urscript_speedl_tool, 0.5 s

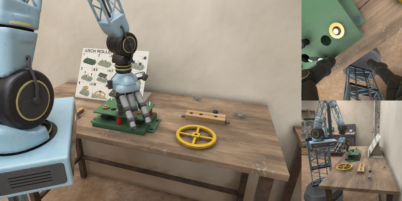R -102 404 789, 0 100 1, 51 1 -86, 74, tips 0 -51 176, 30 125 157, 0 47 178, -30 125 157. Base. Camera 510, 0 40 92, 100 1 0

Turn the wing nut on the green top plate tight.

speedl(in_tool([-0.002, -0.105, 0.001, 0.00, 0.00, 0.00]), a=5)
rq_move(134)
set_thumb([0.000, 0.000, 0.000])
set_index([0.000, 0.000, 0.000])
set_middle([0.000, 0.000, 0.000])
set_ring([0.000, 0.000, 0.000])
set_base([0.000, 0.000, 0.000])
